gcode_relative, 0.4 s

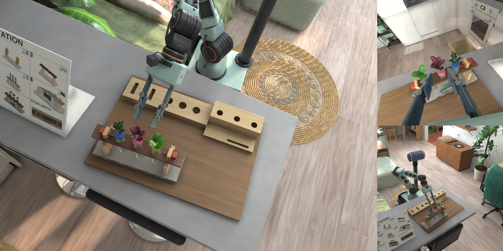R 539 -98 221, 74 -10 -66, -15 -99 -1, 42. Base. Camera 893 77 974, -45 -6 -89, -34 94 10

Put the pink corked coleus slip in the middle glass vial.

G91 G1 X-35.6 Y5.0 Z52.6 A-0.1 B-0.2 C-0.1 S69.9
